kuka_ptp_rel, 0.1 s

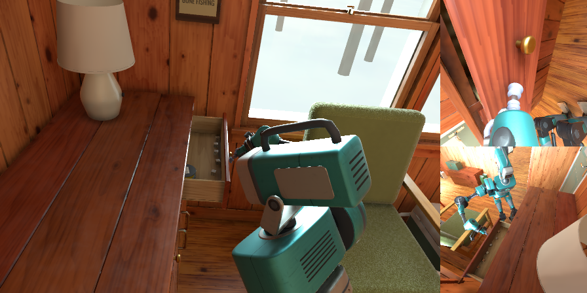R joints 114 76 -87 83 -52 45 19, 565 -333 58, 51 52 -69, -32 -62 -71, 40. Torso joints 181. Camera -70 463 791, 55 -63 -55, -71 -70 10

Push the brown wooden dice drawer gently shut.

PTP_REL {A1 0.50, A2 -2.14, A3 -0.06, A4 -1.17, A5 -1.06, A6 -0.23, A7 1.48}
